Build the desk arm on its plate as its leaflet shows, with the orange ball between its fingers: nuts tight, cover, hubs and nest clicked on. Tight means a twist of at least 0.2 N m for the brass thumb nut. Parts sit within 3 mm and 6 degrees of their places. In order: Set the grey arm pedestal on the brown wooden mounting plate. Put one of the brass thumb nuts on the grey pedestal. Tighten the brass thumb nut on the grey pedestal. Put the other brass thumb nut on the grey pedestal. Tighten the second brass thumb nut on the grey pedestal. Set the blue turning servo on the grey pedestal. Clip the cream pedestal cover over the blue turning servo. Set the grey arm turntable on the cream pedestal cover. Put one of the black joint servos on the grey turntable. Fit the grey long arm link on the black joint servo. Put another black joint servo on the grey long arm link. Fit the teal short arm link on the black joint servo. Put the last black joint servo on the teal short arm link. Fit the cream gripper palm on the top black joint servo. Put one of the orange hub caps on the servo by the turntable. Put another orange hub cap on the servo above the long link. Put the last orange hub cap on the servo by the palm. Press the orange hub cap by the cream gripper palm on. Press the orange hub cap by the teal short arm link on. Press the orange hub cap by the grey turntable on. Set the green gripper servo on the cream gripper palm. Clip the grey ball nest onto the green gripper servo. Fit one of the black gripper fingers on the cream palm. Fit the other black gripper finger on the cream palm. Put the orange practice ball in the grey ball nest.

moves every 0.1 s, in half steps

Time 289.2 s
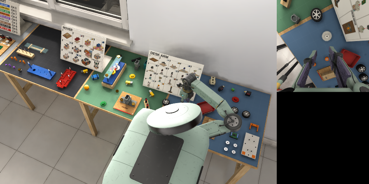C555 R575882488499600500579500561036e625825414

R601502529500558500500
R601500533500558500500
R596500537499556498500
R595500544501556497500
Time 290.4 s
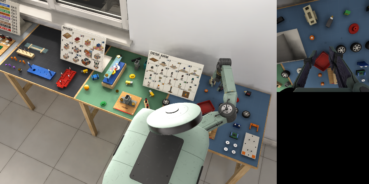C555 R634882522498600499580501440036e621826432

R578504571501554497500
R575518570501554497500
R565538561501546497500
R545564544501532497500
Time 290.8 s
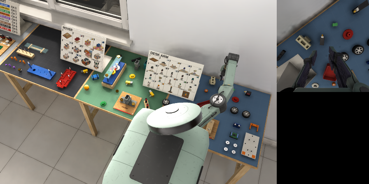C555 R650888535498600500553501415036e614834452

R522582526500516496500
R505576513502506495500
R500558504
R499532503
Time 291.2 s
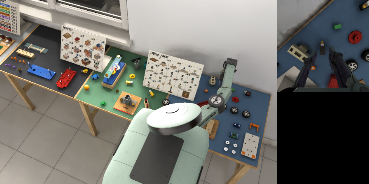C555 R652902537500600500548500412036e613842455

hold
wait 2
R500500500
hold
hold
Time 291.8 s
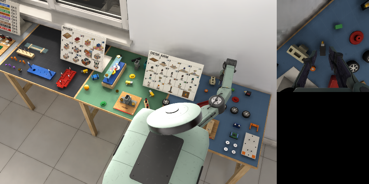C555 R651903538500600500548500413036e614842455

R500518500
R500534500498498501500
R500540500
R498534501
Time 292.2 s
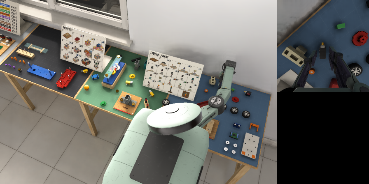C555 R651908538500600500549500413036e614845456

R500518500
hold
hold
R500502500500500500464
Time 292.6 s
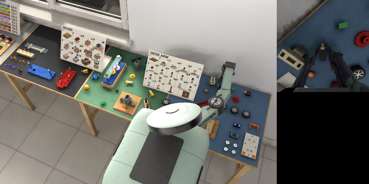C555 R651911538500600500549500413036e614846456

hold
R500500500
hold
hold
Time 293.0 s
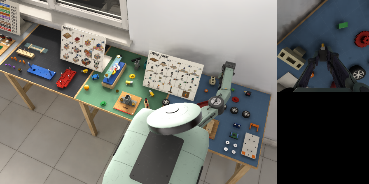C555 R651911538500600500549500413020e614846456

hold
hold
hold
hold
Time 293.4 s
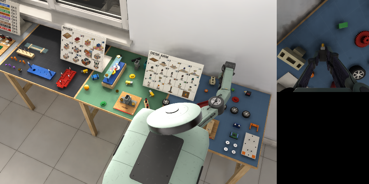C555 R651911538500600500549500413019e614846456

hold
R500472500
R500442500
R500412500
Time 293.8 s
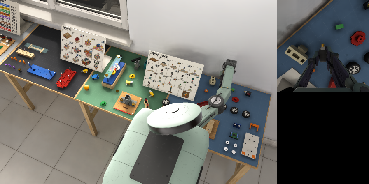C555 R651902538500600500549500413019e613843456

R499400498
R493396494501496502500
R484398487501490502500
R465426469500474500500
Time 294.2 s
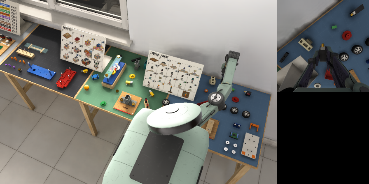C555 R649880536500600501555501416019e611833455

R445454452500460500500
R430476438500452500500
R422492433499446503500
R414500430499442503500
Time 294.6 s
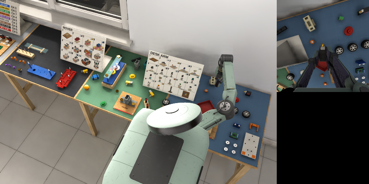C555 R633876522501600501582500442019e619824435

R416500429499442503500
R416500429499442503500
R416500431497444503500
R414500435496442502500
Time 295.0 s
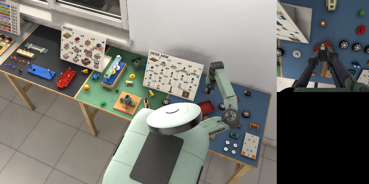C555 R615876507500600500598500482019e623821418

R411500440498442501500
R407500444499442503500
R405502449499442503500
R400502453499440503500
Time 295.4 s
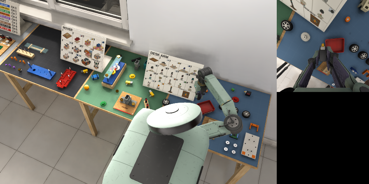C555 R594876495501600501597499526019e624821410

R400500460499440503500
R396500466498440501500
R394500471498440501500
R390500477499440503500
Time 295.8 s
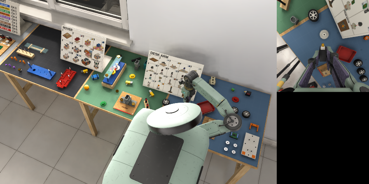C555 R572876488501600500575499566019e624822413

R393500483499442503500
R393500489499444503500
R391500494501442502500
R389500499501440502500
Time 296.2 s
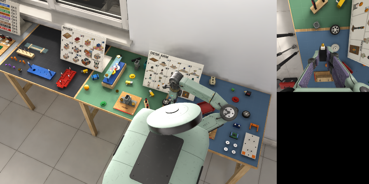C555 R548876486500600500540500591019e620821428

R389498506501440502500
R392500511501442502500
R396500516501442502500
R397498524501442502500
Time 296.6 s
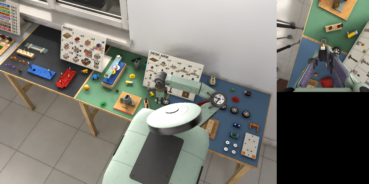C555 R525875488500600500496500600019e610821450

R395498529500442500500
R399500534500444500500
R397500539501442502500
R399500543502442504500
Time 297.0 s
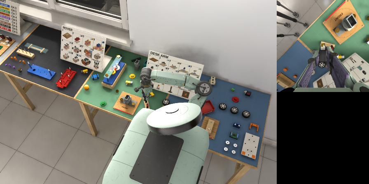C555 R502875496500600499454501589019e591822470

R401500542503444501500
R401500542503444501500
R399500543503442501500
R405508543503446501500
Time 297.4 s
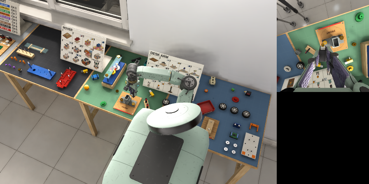C555 R480875505500600500421500561019e570825483

R411518540501450502500
R440534528501466502500
R469546515503482503500
R492534506
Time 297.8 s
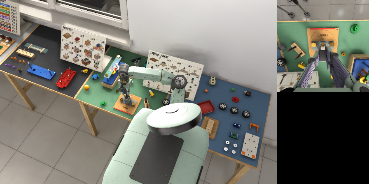C555 R469883510500600501409499542019e557831489

R501512502
R503502501
hold
hold
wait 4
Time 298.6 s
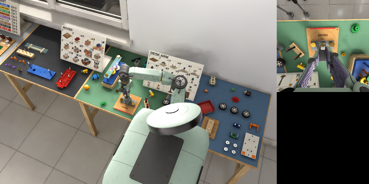C555 R469884510499600501410499543019e557832489

R501510502499498498500
R499520503
R498522501
R500516500
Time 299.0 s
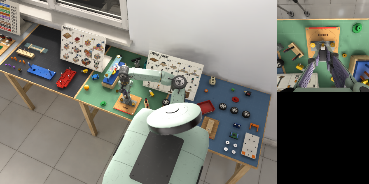C555 R469887510500600500409500542019e557833490

R502516499
R500518500
R500520500
R500520500500498500500
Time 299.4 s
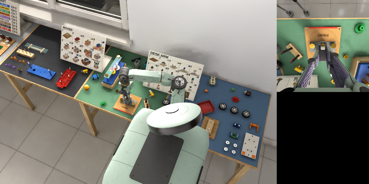C555 R469891510500600500409500542019e557835490

R500514500
hold
hold
hold
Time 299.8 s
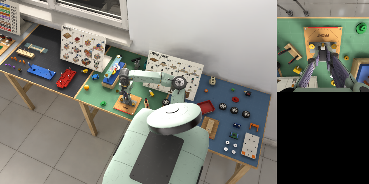C555 R469893510500600500409500541019e557836490

R500500500500500500512
hold
hold
hold
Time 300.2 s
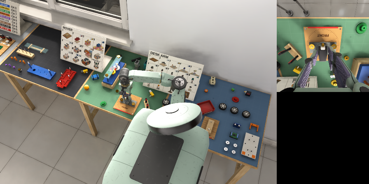C555 R469893510500600501409500541031e557836490

hold
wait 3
R500472500
R504444500500504500500
R524426505500516500500
